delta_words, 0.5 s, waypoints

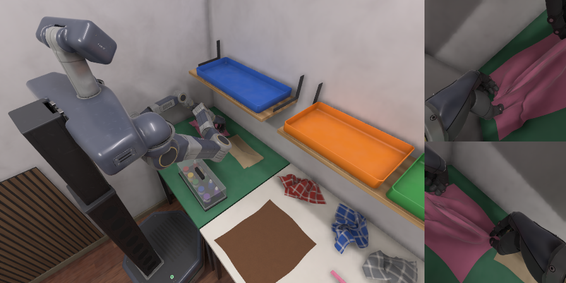R -20 860 988, 0 100 0, 76 0 65, 0, tips 16 42 123, 21 55 125, 4 54 125, -12 50 122, -28 52 110. L -131 891 1149, 0 100 0, -85 0 -52, 33, tips 15 -23 124, 21 -71 126, 4 -71 126, -13 -72 122, -27 -74 110. Base. Camera 915, -4 69 72, 100 6 0

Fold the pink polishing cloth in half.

R right 0t501514494i499491497m500496498r500501500l500500500 L right 9 down 2 away 5 tipaway 0 open 7t500504500i500497500m500497500r500497500l500497500 B500500500
